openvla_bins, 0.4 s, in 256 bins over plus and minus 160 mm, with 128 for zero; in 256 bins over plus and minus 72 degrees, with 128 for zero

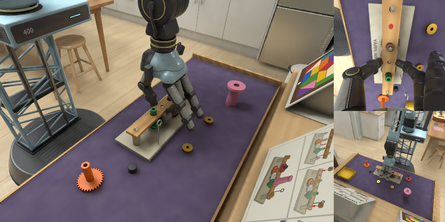R -15 -17 622, -3 75 66, 83 39 -41, 30, tips 0 -29 175, 30 108 170, 0 25 177, -30 113 167. Camera 1277, 4 -76 -65

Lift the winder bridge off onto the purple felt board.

129 123 123 128 128 128 25 128 128 128 128 126 128 128 127 128 128 120 132
